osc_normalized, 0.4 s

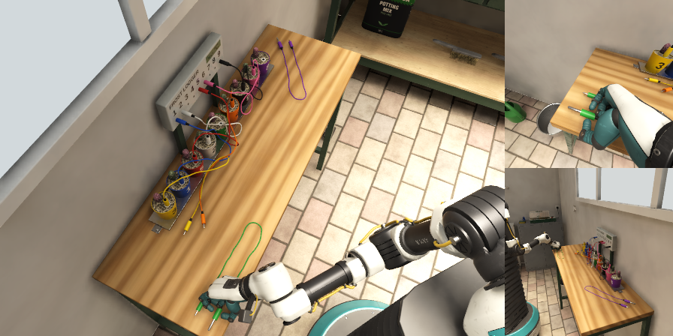R 455 -341 -4, 37 27 -89, 60 -80 0, 10, tips 18 29 106, 17 65 107, 6 44 74, -10 40 66, -22 39 59. Base. Camera 450 -130 1064, -22 -46 -86, -90 44 -1

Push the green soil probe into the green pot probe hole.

[0.000, 0.000, 0.000, 0.000, 0.000, 0.000, 0.95, 0.001, 0.032, -0.002, 0.007, -0.041, 0.001, 0.000, 0.000, 0.000, 0.000, 0.000, 0.000, 0.000, 0.000, 0.000, 0.000, 0.000, 0.000]
